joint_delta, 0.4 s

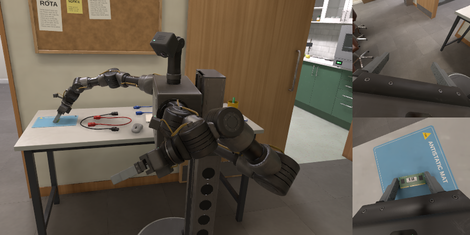R joints 91 46 -116 45 -37 15 -79, 739 -573 19, 56 1 -83, 2 -100 0, 67. L joints 103 135 -54 134 -68 33 -105, 233 541 288, 82 -20 -54, -41 -86 -30, 110. Torso joints 630. Base. Camera 205 1145 667, -14 -93 -35, -99 13 4

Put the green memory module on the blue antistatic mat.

R499499500499501500500521 B500500500
